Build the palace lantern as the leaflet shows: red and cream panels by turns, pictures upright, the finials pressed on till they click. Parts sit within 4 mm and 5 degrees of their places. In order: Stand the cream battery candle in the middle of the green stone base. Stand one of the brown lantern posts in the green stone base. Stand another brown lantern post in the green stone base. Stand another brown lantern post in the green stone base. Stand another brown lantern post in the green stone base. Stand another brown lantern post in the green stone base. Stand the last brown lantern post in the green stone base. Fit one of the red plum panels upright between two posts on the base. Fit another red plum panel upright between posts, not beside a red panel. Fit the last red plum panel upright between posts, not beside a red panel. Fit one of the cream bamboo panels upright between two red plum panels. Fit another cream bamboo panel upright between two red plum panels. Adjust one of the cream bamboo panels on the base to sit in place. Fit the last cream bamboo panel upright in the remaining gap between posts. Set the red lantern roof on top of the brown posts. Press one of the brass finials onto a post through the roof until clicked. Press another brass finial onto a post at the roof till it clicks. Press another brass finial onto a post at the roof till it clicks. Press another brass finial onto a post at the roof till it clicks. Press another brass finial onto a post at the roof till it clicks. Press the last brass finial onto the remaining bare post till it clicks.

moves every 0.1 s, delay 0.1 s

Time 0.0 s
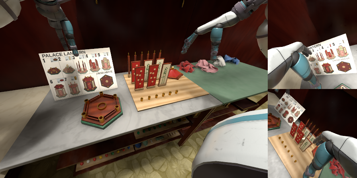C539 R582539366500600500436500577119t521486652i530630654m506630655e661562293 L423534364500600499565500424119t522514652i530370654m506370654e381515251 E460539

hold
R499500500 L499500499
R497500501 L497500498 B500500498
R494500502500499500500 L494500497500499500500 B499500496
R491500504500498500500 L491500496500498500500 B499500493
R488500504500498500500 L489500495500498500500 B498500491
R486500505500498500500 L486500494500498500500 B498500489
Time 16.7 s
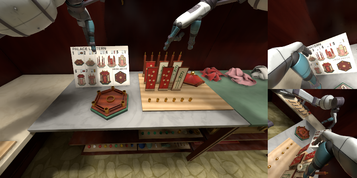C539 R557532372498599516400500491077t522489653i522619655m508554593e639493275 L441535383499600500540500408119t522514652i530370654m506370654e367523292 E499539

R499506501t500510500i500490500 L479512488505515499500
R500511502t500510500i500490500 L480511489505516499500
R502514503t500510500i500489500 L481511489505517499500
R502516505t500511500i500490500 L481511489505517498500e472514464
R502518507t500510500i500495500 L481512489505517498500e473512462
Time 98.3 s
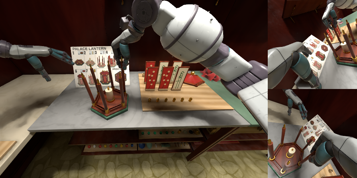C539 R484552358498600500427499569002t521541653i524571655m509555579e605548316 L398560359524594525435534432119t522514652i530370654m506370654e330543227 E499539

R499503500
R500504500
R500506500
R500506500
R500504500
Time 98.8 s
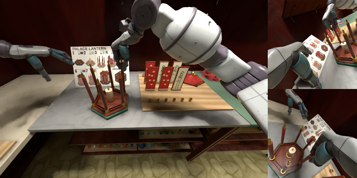C539 R484554358498600500427499569002t521541653i524571655m509555579e605550316 L398560359524594525435534432119t522514652i530370654m506370654e330543227 E499539

hold
hold
hold
R500505500
R500511500
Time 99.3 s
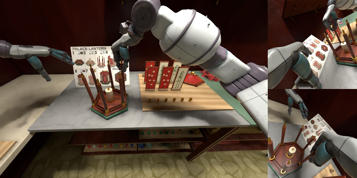C539 R484555358498600500427499569002t521541653i524571655m509555579e605550316 L398560359524594525435534432119t522514652i530370654m506370654e330543227 E499539

R501513500
R501511501500500501500t502510497i502491497
R500508501t501503499i501497499
R500505500t500499500i500501500
R500502500
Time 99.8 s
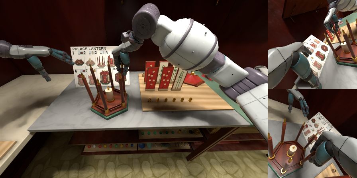C539 R484561358498600500427499568003t522540653i525572655m509555579e606554315 L398560359524594525435534432119t522514652i530370654m506370654e330543227 E499539

Rt500499500
Rt500499500i500501500
R500499500
R500494500t500495500i499505500m500500501
R500487500i499507499m500497504
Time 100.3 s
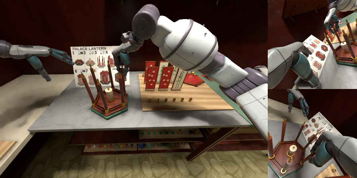C539 R484561358498600499427499568006t521538653i524574655m509555579e606554314 L398560359524594525435534432119t522514652i530370654m506370654e330543227 E499539

R500479500i499506500m500499509
R500473500t500499500m500499507
R500470499t500501500e494479504
R500472499m500500503e496480503
R500477500m500500503
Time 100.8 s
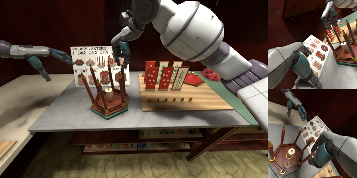C539 R484548358498600500427499569012t521534653i523581655m509553587e604548316 L398560359524594525435534432119t522514652i530370654m506370654e330543227 E499539

R500485500
R500493501m500500503
hold
R500500500m500501502
Rm500501502
hold
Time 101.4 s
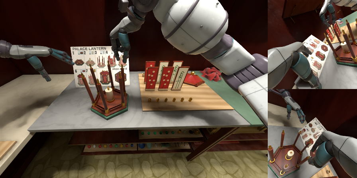C539 R484542358498600499427499569012t521535653i523581655m509554592e603543317 L398560359524594525435534432119t522514652i530370654m506370654e330543227 E499539

Rt500495502i500507502m499501506
Rt500481503i501520502m499503523
Rt500467502i504531502m497527550
Rt501463498i508538497m500565553
Rt501471496i507528496m501564535
Rt500482496i507517496m503543510
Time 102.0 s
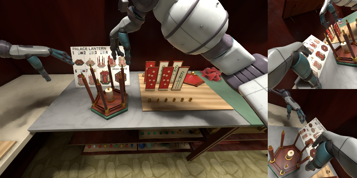C539 R484542358498600500427499569072t521504656i527613657m506580644e603543317 L398560359524594525435534432119t522514652i530370654m506370654e330543227 E499539

Rm502521500
hold
Rt500502501i500499501m501500500
R500498500t500509501i500493501m500492500
R500495500t500513501i500489501m500488500
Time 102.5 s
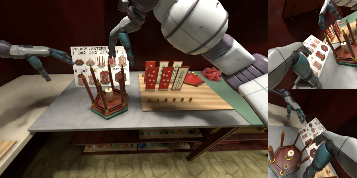C539 R484542358498600500427499569119t521487652i534630654m509628654e603543317 L398560359524594525435534432119t522514652i530370654m506370654e330543227 E499539

R501492500t500513501i500489500m500489500
R501489500500502500500t500511500m500489500
R503486501500504500500t500511500i500495499m500489500
R505484502500505500500t500511500i500493500m500489500
R508484502501506500500t500511500i500490500m500489500
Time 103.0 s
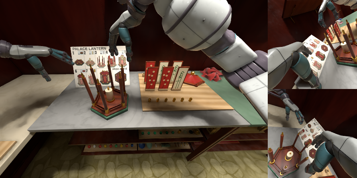C539 R485538358498600499429499571087t521506653i534615655m509610654e602540317 L398560359524594525435534432119t522514652i530370654m506370654e330543227 E499539

R510483503501507500500t500511500i500489500m500489500
R513484504501508500500t500510500i500489500m500489500
R516486506500509500500t500509500i500489500m500489500
R519489507500508500500t500508500i500489500m500489500
R521490507501508499500t500509500i500489500m500489500e513490493
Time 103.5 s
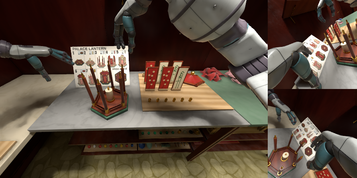C539 R491529360497600501440498580054t521521653i533599655m509593654e604535316 L398560359524594525435534432119t522514652i530370654m506370654e330543227 E499539

R522493507501508499500t500509500i500489500m500489500
R522496507501508500500t500510500i500489500m500495500
R523500508501508500500t500509500i500493500m500496500
R523502508501508500500t500503499i500498499m500497499
R522504507500507500500t500499500i500498500m500498500
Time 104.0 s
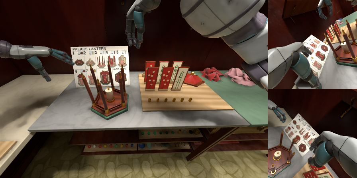C539 R503526364498600503452497588025t521535653i534582655m509580655e611532312 L398560359524594525435534432119t522514652i530370654m506370654e330543227 E499539

R522507507500507500500t500501500i500496500
R521509507501508499500t500503500i500499500m500499500
R520511507501508499500t501510498i500497499m500496499
R520512507501508500500t500501500i500499500m499500500e514504491
R519514506501508500500t500503500i500497500m500499500e513503491
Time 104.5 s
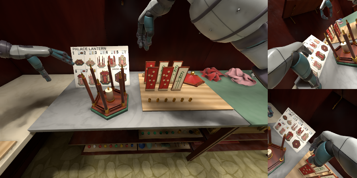C539 R515530368498600504466496594018t522539653i534579654m509576654e619535308 L398560359524594525435534432119t522514652i530370654m506370654e330543227 E499539

R518515505500508500500t499497501i500499501m500502501
R516516505500508500500
R514517505501509500500i500501500
R512518505501509499500m500501500
R511519504501508499500t500499500
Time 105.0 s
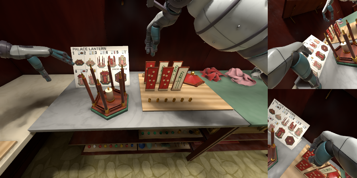C539 R524539371498600505481494598018t521539653i534577655m509577655e625539304 L398560359524594525435534432119t522514652i530370654m506370654e330543227 E499539

R510520503501508500500
R508520502501507500500
R505518502500506500500 L500500500
R503516501500505500500e504504497
R502513500
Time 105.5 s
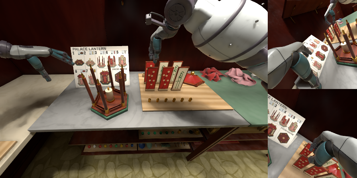C539 R529549373499600507495493600019t521538653i534578655m509578655e628544302 L398560359524594525435534432119t522514652i530370654m506370654e329543227 E499539

R501510500500501499500
R500508500
R500505500
hold
hold
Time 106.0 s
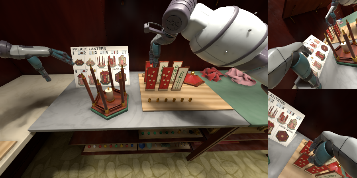C539 R529554373500600507497493600019t521538653i534578655m509578655e629545301 L398560359524594525435534432119t522514652i530370654m506370654e330543227 E499539

R500501500
R499506501
R499513501501501501500
R498520501
R499525501
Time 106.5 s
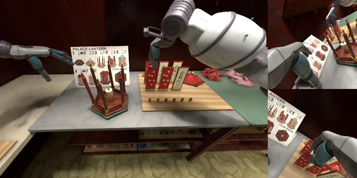C539 R529558373500600507498493600019t521538653i534578655m509578655e629547301 L398560359524594525435534432119t522514652i530370654m506370654e330543227 E499539

R499527500
R500527500t500502500i500498500m500498500e505511495
R500522500t500505500i500495500m500495500e506507495
R500514500m500495500
R500507500t500505500i500495500m500494500
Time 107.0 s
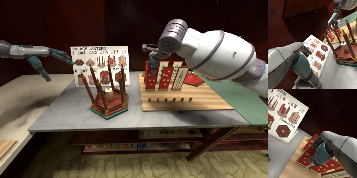C539 R529571373500600508498492600013t521541653i534575655m509575655e631553298 L398560359524594525435534432119t522514652i530370654m506370654e330543227 E499539

Rt500504500i500495500m500494500
Rt500504500i500495500m500494500
Rt500502500i500495500m500497500
Rt500500499i500494500m500500499
Rt501506498i499498499m500497498
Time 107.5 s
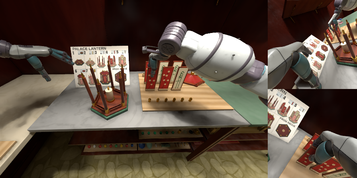C539 R529572373500600508498492600004t521544654i534569655m509569655e631554298 L398560359524594525435534432119t522514652i530370654m506370654e330543227 E499539

Rt501511497i499497498m500495498
Rt501515496i499497498m499494498
Rt501513496i499495498
Rm499493497
R500498500
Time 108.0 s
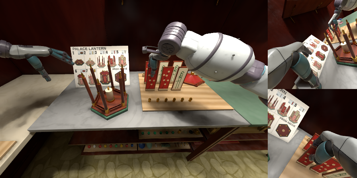C539 R529572373500600508498492600002t521546653i534569655m509568655e631554298 L398560359524594525435534432119t522514652i530370654m506370654e330543227 E499539

R500490500
R499479500
R498468499500499500500
R494461499500497500500
R486456499500493500500e490479510
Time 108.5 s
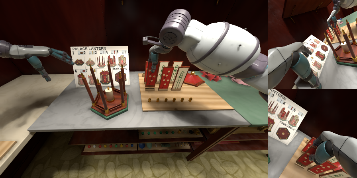C539 R528562373499600508497492600002t521546653i534569655m509568655e630550299 L398560359524594525435534432119t522514652i530370654m506370654e330543227 E499539

R476454498500488500500e485476513
R470454497500485500500e481479515
R466457497500484500500e478481516
R464459498500483501500e476482516
R463460498500482501500e473481516
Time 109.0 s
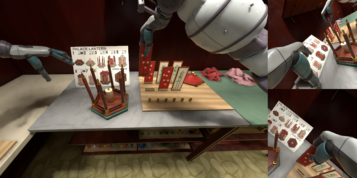C539 R513538372498600507473492596002t521546653i534569655m509568655e620539307 L398560359524594525435534432119t522514652i530370654m506370654e330543227 E499539

R462461498500483500500
R462461498500484500500
R460465497500484501500
R457467496500484501500
R454472494500485501500
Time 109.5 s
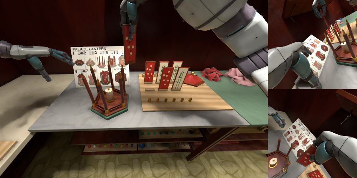C539 R492518371495600505444493582002t521546653i534569655m509568655e603529316 L398561359523594525435534432119t522514652i530370654m506370654e330543227 E499539

R452477491501486501500e464484511
R450483489501487500500
R450487487500487500500
R449493485500487501500
R449497484500487501500
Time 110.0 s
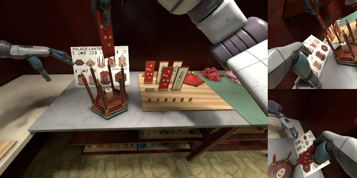C539 R465507365494600504424493565002t521546653i534569655m509568655e581521323 L398560359523594525435534432119t522514652i530370654m506370654e330543227 E499539

R449500483500487501500e462498506
R449504481501486501500e465498504
R451511480501485501500
R455518480500484501500
R464531482500484500500
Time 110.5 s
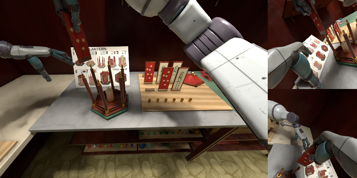C539 R438511355493600503410492542002t521546653i534569655m509568655e561521326 L398561360524594525435534432119t522514652i530370654m506370654e330544227 E499539

R474539483500483501500
R489547486499483501500
R502551489499485501500e509541503
R513552492500487500500
R518551494500489500500
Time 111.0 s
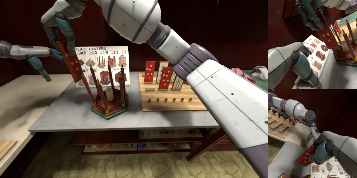C539 R430534347492600500401492514002t521546653i534569655m509568655e554537327 L398560359524594525435534432119t522514652i530370654m506370654e330543227 E499539

R521548497499490500500
R520544498499492500500
R514534499499495500500
R508524499499497500500e511514497
R503512500e507506498
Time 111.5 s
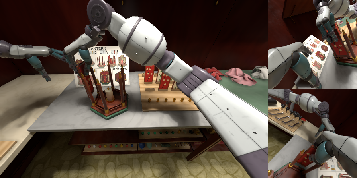C539 R439556345492600499400492499002t521546653i534569655m509568655e565557326 L398560359524594525435534432119t522514652i530370654m506370654e329543227 E499539

R501504500
hold
hold
R504500501
R508501502500499500500
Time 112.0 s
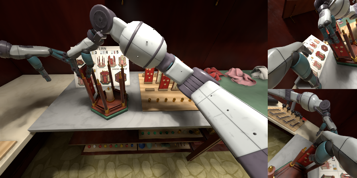C539 R440558345492600498400492499002t521546653i534569655m509568655e566559325 L398560359524594525435534432119t522514652i530370654m506370654e330543227 E499539

R510501502500498500500
R510502502
R506503501
R501504500
R499505500
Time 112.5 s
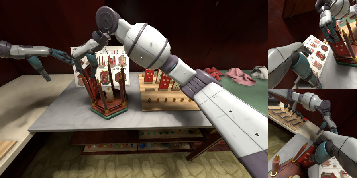C539 R444560346492600498400492497002t521546653i534569655m509568655e570561325 L398560359524594525435534432119t522514652i530370654m506370654e329543227 E499539

R500507500
R500508500t500511497i499494498
R500507500
R500506500
R500506500
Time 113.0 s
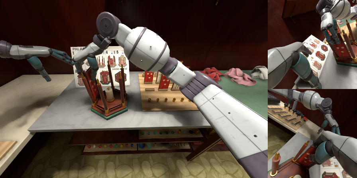C539 R444563346492600498400492497002t521545653i534568655m509568655e570563324 L398560359524594525435534432119t522514652i530370654m506370654e330543227 E499539

R500504500
hold
hold
R500504499501499499500
R499508498502499499500t501509497i499496498m500495497
R498508498502500499500t500503499i500499499m500498499
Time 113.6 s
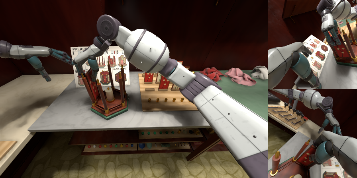C539 R444565346492600499400492496002t521545653i534568655m509568655e570564324 L398560359524594525435534432119t522514652i530370654m506370654e330543227 E499539

R499505499t500499500i500501500m500501500
R500502499
Rt500499500i500501500m500501500
Rt500499500i500501500m500501500
R500499500i500501500m500501500
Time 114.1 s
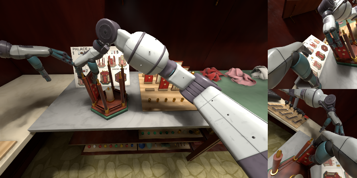C539 R443568345493600501400493496006t521543654i534570655m509570655e570565324 L398560359524594525435534432119t522514652i530370654m506370654e330543227 E499539

R500490500t500496500i500505500m500505500
R500480500t500494500i500507500m500508500
R500471500t500496500
R500467500e496478504
R500463500500502500500e497473504
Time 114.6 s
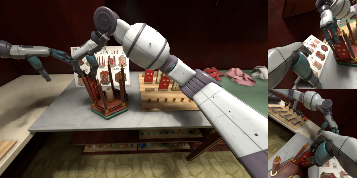C539 R443558345493600501400493496019t521538653i534577655m509577655e569561325 L398560359524594525435534432119t522514652i530370654m506370654e330543227 E499539

R503461502500506500500
R510461505500511500500
R517462509500516500500
R524466514500518501500
R530471517500518501500
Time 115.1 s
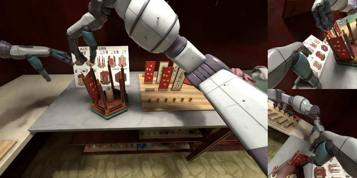C539 R448538348493600502401493515019t521538653i534577655m509578655e571546326 L398560359524594525435534432119t522514652i530370654m506370654e330543227 E499539

R535476520500518500500
R538480522500518500500e531482493
R540484524500518500500
R542488524500518500500
R544491525500518500500
